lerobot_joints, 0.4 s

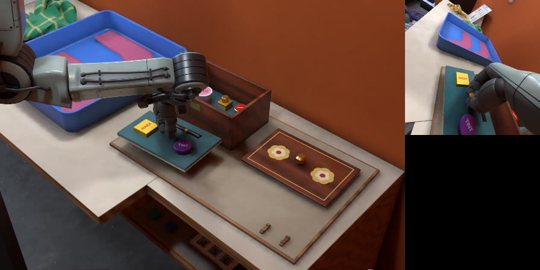R joints 23 -14 104 37 -96 -98, 345 17 78, 0 0 -100, 21 98 0, 7, tips 19 43 148, 31 68 150, 9 70 149, -14 51 68. Torso joints 834. Camera -92 -892 891, 39 67 -64, 86 -51 0
{"j1.pos": 22.5, "j2.pos": -14.1, "j3.pos": 104.2, "j4.pos": 36.6, "j5.pos": -96.2, "j6.pos": -98.3, "grip.pos": 6, "thumb_x.pos": 19.1, "thumb_y.pos": 43.1, "thumb_z.pos": 148.1, "index_x.pos": 30.8, "index_y.pos": 68.4, "index_z.pos": 149.9, "middle_x.pos": 8.5, "middle_y.pos": 69.6, "middle_z.pos": 149.3, "ring_x.pos": -13.5, "ring_y.pos": 51.1, "ring_z.pos": 67.7, "t1.pos": 834.3}

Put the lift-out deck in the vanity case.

{"j1.pos": 22.5, "j2.pos": -14.4, "j3.pos": 109.4, "j4.pos": 37.0, "j5.pos": -100.2, "j6.pos": -95.3, "grip.pos": 0, "thumb_x.pos": 22.1, "thumb_y.pos": 66.0, "thumb_z.pos": 139.2, "index_x.pos": 28.1, "index_y.pos": 55.7, "index_z.pos": 144.7, "middle_x.pos": 7.7, "middle_y.pos": 58.7, "middle_z.pos": 144.2, "ring_x.pos": -13.5, "ring_y.pos": 51.1, "ring_z.pos": 67.4, "t1.pos": 834.4}
